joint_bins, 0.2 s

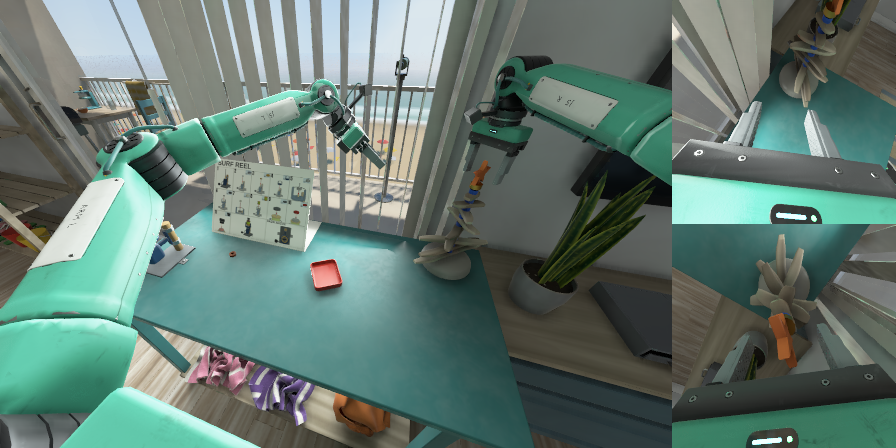R joints 112 15 -104 44 -70 99 -104, 796 -176 346, 0 0 -100, 74 68 0, 76. L joints 105 35 -89 76 -60 60 -29, 766 95 364, 27 -66 -70, -93 -38 0, 52. Torso joints 554. Base. Head 17 36. Camera 167 26 599, 75 24 -61, 29 -96 -1

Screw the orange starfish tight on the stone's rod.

128 128 128 129 128 127 133 84 128 128 128 128 128 128 128 122 128 128 128 128 128 128
